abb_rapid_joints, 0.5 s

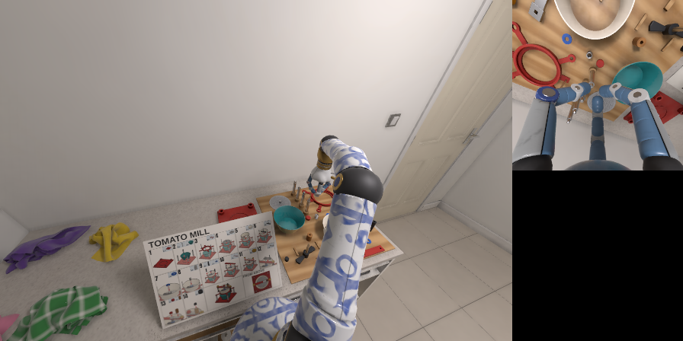R joints 48 41 23 66 -15 76 -116, 519 -327 1071, 0 1 -100, 1 100 1, 13, tips 0 -20 144, 10 6 142, -10 6 142. Torso joints 579. Base. Camera 24 125 1621, 78 -24 -57, -30 -96 0
MoveAbsJ [48.2,41.3,22.7,66.0,-14.6,75.7,-116.5], vmax, fine, tool0;
g_MoveTo 12.6;
Set_thumb [0.0,-20.3,143.9];
Set_index [9.7,5.6,142.3];
Set_middle [-9.7,5.6,142.3];
Set_torso [579.1];
Set_base [0.0,0.0,0.0];

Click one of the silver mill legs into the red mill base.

MoveAbsJ [44.9,48.5,21.7,61.2,-15.6,72.9,-114.4], vmax, fine, tool0;
g_MoveTo 29.0;
Set_thumb [0.0,-22.4,145.9];
Set_index [19.7,11.6,146.3];
Set_middle [-19.7,11.6,146.3];
Set_base [0.0,0.1,0.0];
